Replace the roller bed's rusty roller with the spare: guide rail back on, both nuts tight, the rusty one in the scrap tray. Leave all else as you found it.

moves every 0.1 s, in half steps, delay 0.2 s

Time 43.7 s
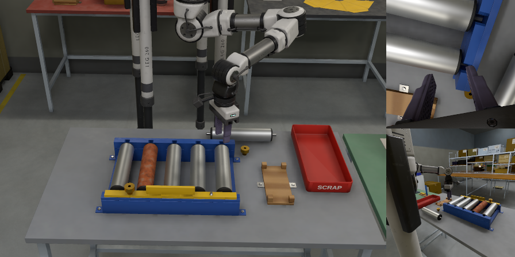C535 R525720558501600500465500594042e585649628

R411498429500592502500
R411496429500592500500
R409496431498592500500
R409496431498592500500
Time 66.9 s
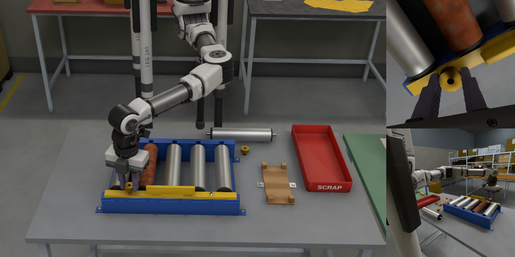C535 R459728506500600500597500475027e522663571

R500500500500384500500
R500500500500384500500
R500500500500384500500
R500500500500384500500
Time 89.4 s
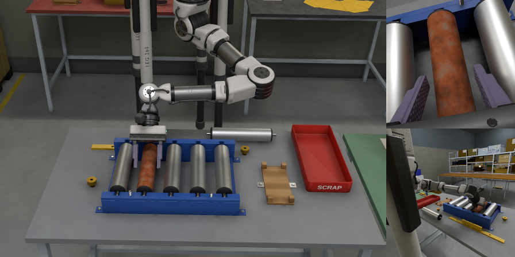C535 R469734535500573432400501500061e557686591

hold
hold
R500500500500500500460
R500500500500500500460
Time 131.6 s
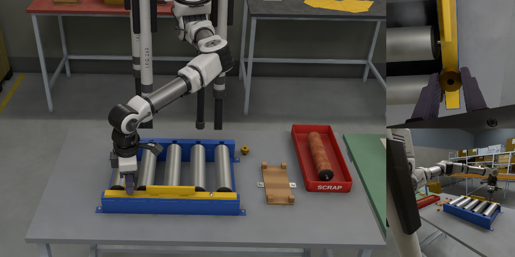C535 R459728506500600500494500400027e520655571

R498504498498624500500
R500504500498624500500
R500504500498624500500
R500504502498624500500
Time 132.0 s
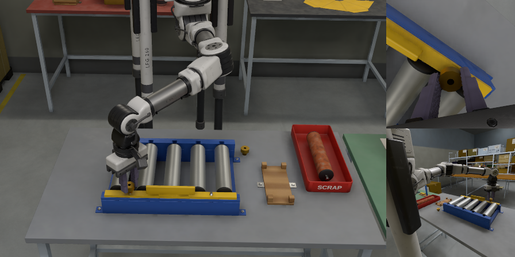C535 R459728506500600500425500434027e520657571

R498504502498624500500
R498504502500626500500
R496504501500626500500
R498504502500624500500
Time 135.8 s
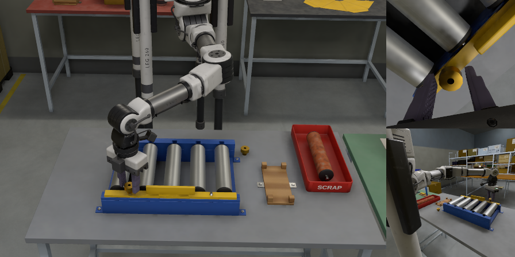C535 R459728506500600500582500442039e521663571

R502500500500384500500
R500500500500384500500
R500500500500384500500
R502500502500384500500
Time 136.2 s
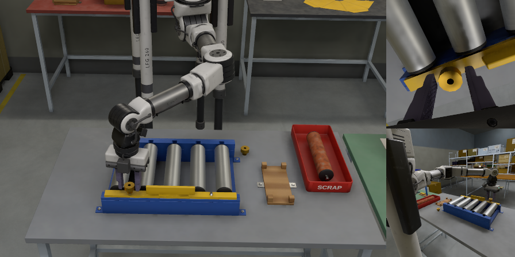C535 R459728506500600499600500493039e522662571

R502500500500384500500
R500500500500384502500
R500500500500384502500
R502502500500384500500
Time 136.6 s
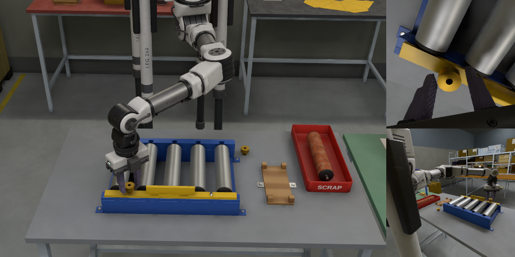C535 R459728506501600500571500570039e521661571

R500500500500384500500
R500500500500384500500
R500500500500384502500
R500500500500382502500
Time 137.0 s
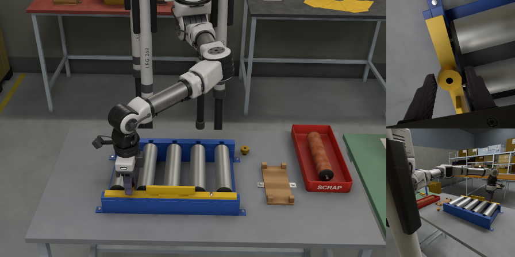C535 R459728506501600500484500599039e521660571

R500500500500382500500
R500500500500384500500
R500500502500384500500
R500500500500384500500e500502500
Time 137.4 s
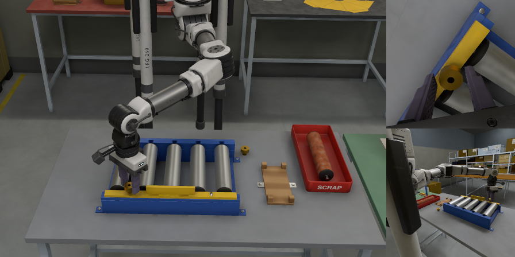C535 R459728506500600500421500561039e521659571

R500500500500384500500
R500500500500384500500
R500500500500384500500
R500500500500384502500
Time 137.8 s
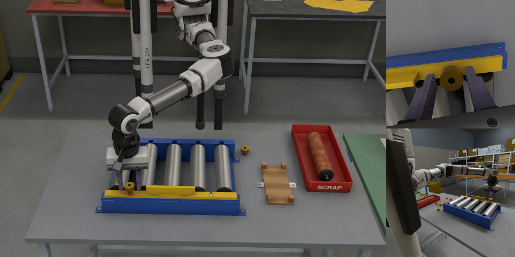C535 R459728506500600500402500481039e521659571

R500500500500384502500
R500500500500384500500
R500500500500382500500
R500500500500390500461
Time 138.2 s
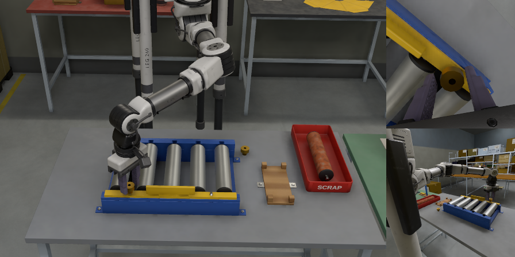C535 R459728506499600500458500409039e521656571

R500500500500430500500
hold
hold
R500500502502500500500
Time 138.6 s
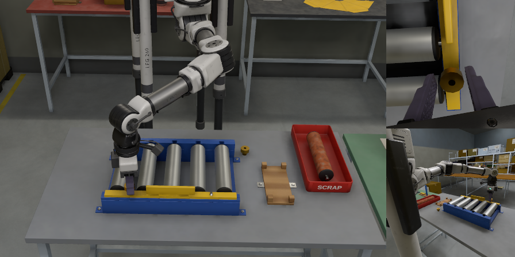C535 R459728506500600499519500402039e521655571

hold
R500500502500508500500
R500500502500548500500
R500500502502592500500
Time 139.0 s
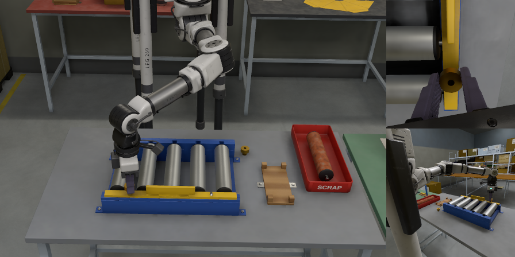C535 R459728506500600499520500402027e521655571

R500500502502614500500
R500500502500618500500
R499500504500618500500
R499500504500618498500
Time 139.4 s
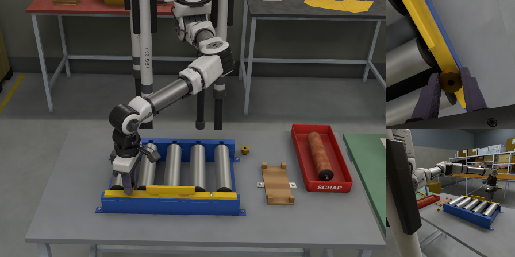C535 R459728506499600500458500409027e521657571

R499500504500618498500
R501500504500620498500
R501500506500620498500
R501500506500618498500
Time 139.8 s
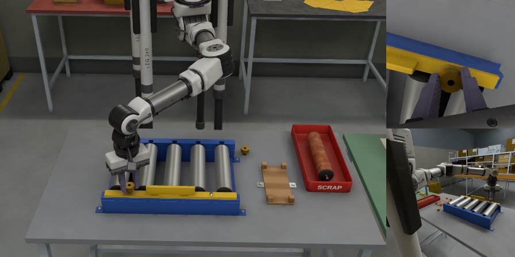C535 R459728506500600500408500462027e521658571

R503500507500618498500
R503500505500618498500
R503500505500618498500
R503500505500618498500
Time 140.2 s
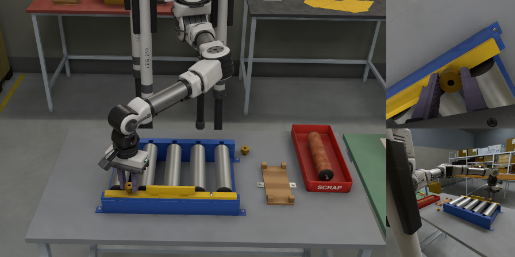C535 R459728506500600500410500544027e521660571

R505500505500620498500
R506500503500620498500
R506500503498618498500
R506500501498618498500
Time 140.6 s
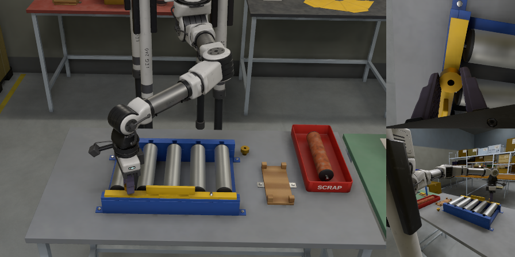C535 R458728506499600500474500597027e521661571

R506500501498618498500
R506500501498618498500
R504500499498618498500
R504500499498618498500
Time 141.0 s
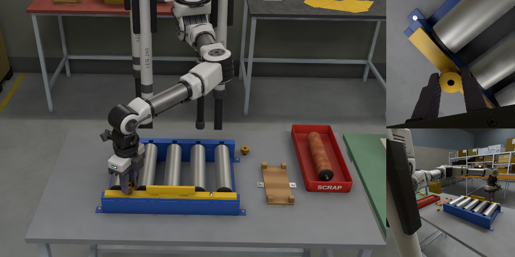C535 R458728506499600500556500583027e521662571

R504500499498618500500
R504500499498616500500
R502500498496616499500
R502500498498610500512
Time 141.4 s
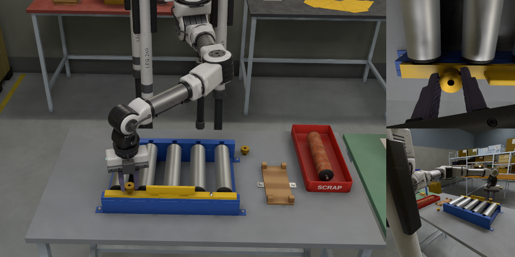C535 R459728506500600501599500512027e522663571

R500500498498570500500
R500500498498526500500
hold
hold
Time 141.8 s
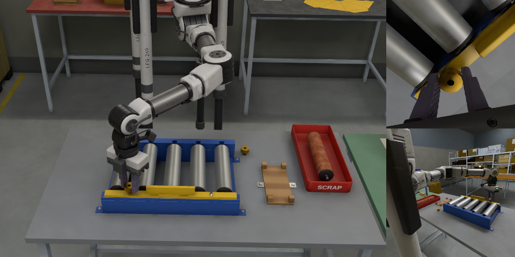C535 R459728506500600500582500443039e522663571

hold
hold
hold
R498498500
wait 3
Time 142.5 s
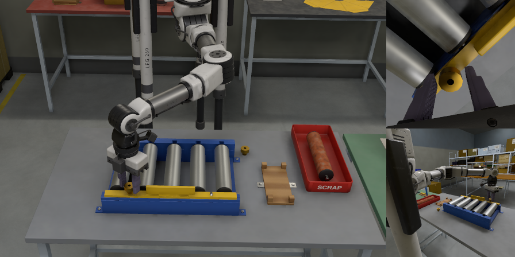C535 R459728506500600500582500442039e522663571

R500500500500454502500
R500500500502406502500
R500500500502386500500
R500502500500384500500
R500502500500384500500
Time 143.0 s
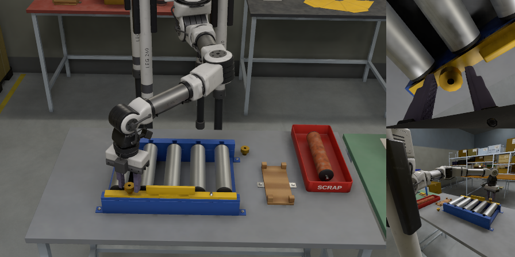C535 R459728506499600500596501472039e522663571

R500500500500384500500
R500500500500384500500
R500500500500384500500
R500500500500384502500
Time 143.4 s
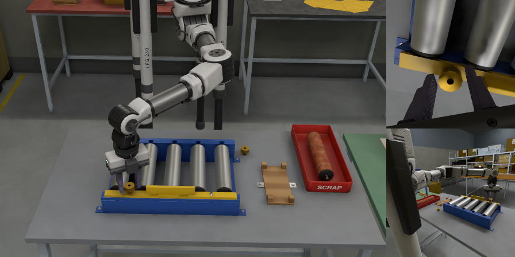C535 R459728506500600500579500562039e521662571

R500500500500384502500
R500500500500384500500
R500500500500384500500
R500500502500384500500
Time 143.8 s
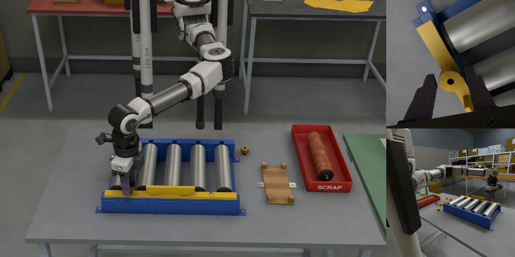C535 R459728506500600500506500600039e521661571

R500500500500384500500
R500500500500384500500
R500500500500384502500
R500500500500386502500
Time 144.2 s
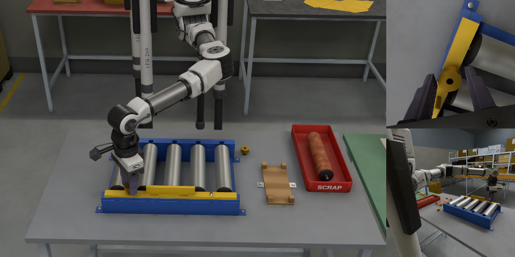C535 R459728506501600500437501577039e521660571

R500500500500386500500e498498500
R500500500500384500500
R500500500500384500500
R500500500500384500500
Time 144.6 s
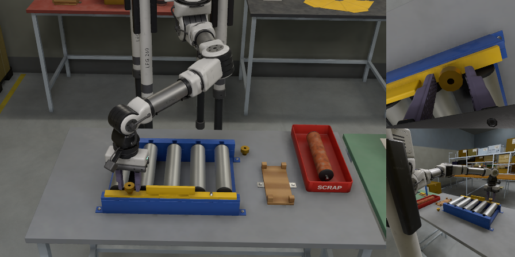C535 R459728506500600500400500505039e521659571

R500500500500384500500
R500500500500384500500
R500500500500384500500
R500500502500384500500
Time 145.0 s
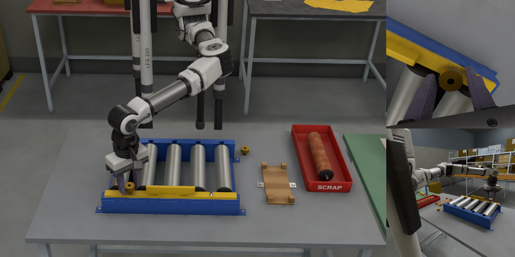C535 R459728506500600500439500421039e520657571

R500500502500392500461
R500498500500432500500
R500500500500474500500
hold
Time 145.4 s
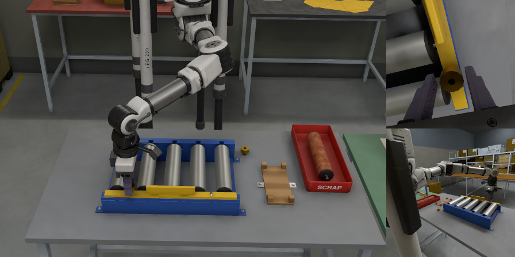C535 R459728506500600500506500400039e520655571

hold
hold
R500502502502508500500
R500502502500548500500
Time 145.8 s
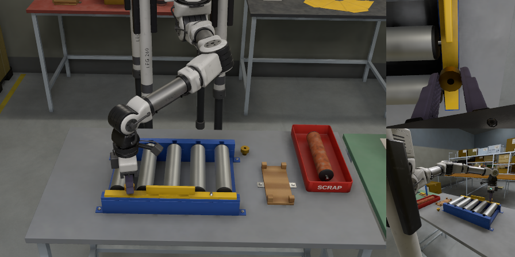C535 R459728506500600500518500402027e520655571

R500502502500590500500
R500502502502612500500
R500502502502618500500
R500502502500618500500
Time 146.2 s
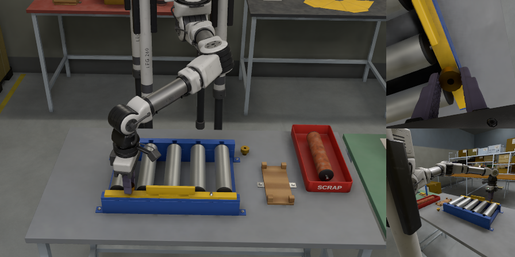C535 R459728506500600500465500406027e520656571

R500502502500616500500
R500502502500616500500
R500502502500618498500
R500502502500618498500
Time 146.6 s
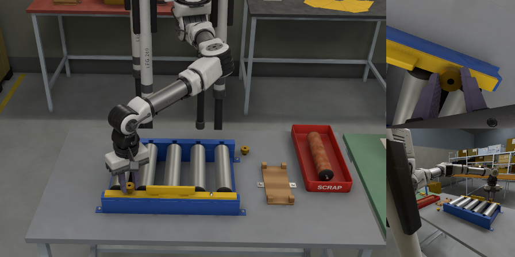C535 R459728506500600500407500464027e521658571

R500502502500618500500
R500502502500616498500
R500502502500616498500
R500502502500618500500
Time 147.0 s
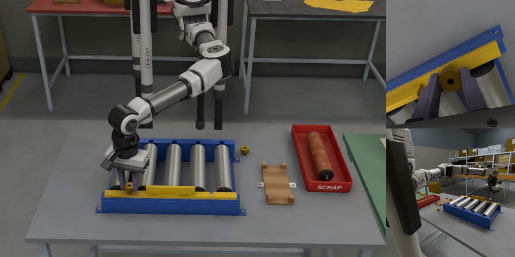C535 R459728506500600500411500546027e521659571

R500502502500618500500
R500502502500616498500
R500502502498616500500
R500502500498618500500
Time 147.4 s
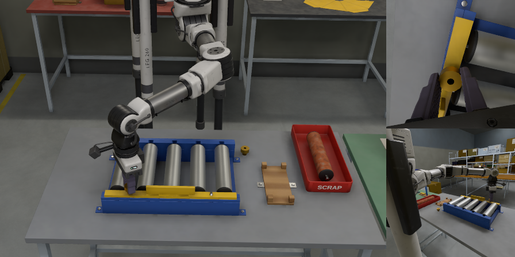C535 R459728506500600500476500597027e521661571

R500502500500618500500
R500502500498616500500
R500502500498616500500
R500502500498616500500
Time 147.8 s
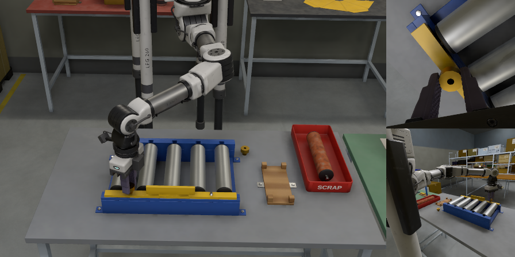C535 R459728506500600500548500588027e521662571

R500502500498616500500
R500502500500616500500
R500502500500616500500
R500502500500616500500
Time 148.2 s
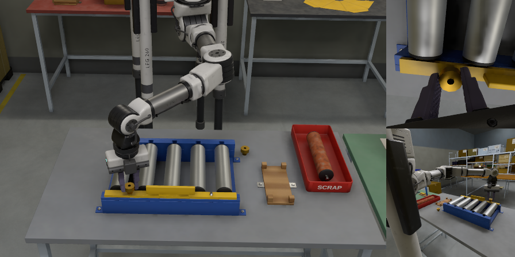C535 R459728506500600500598500522027e522662571

R500502500500608500512
R500502500500570500500
hold
hold
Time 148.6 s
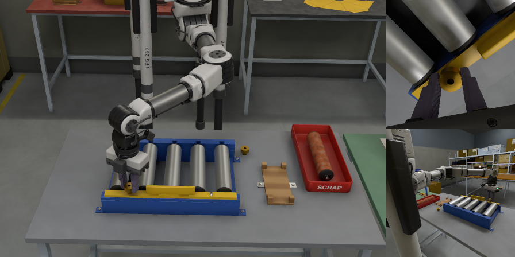C535 R459728506500600500583501444027e521663571

hold
R500498500
hold
hold
hold
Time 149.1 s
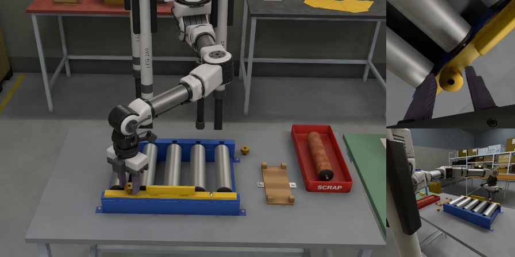C535 R459728506500600500582501442039e521663571

R500500500498454500500
R500500500498406500500
R500500500500384500500
R500500498500384500500
R500500498500384500500
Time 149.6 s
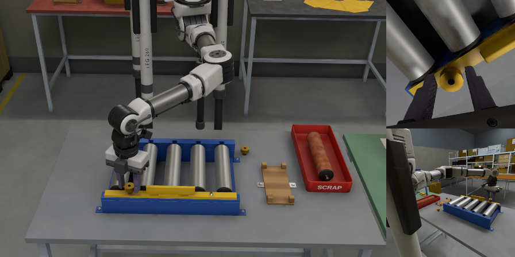C535 R459728506500600499596500472039e522663571

R500498500500384500500
R500498500500384500500
R500500500500384500500
R500502500500384500500
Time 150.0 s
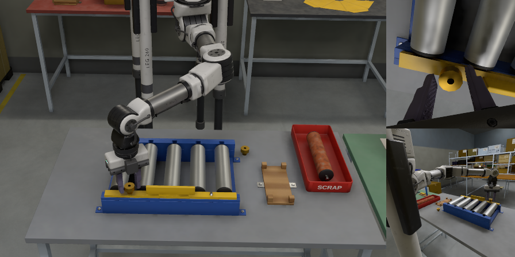C535 R459728506501600500584500553039e521662571

R500502500500382502500
R500500500500382502500
R502500502500384500500
R500500500500384500500
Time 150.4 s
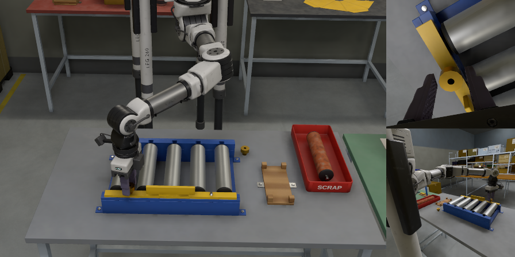C535 R459728506501600500515500599039e521661571

R500500500500384500500e500500500
R500498500500384500500
R500500500500384500500
R500500500500384500500
